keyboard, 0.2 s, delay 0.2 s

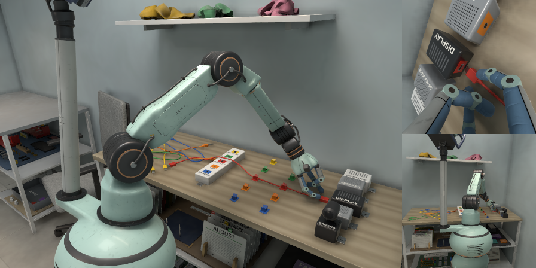R 411 584 871, 52 76 -38, -61 64 46, 33, tips 0 28 103, 20 11 147, -20 11 147. Base. Camera 622, -1 37 93, 100 3 0

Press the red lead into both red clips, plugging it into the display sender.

> d1 f7 s1
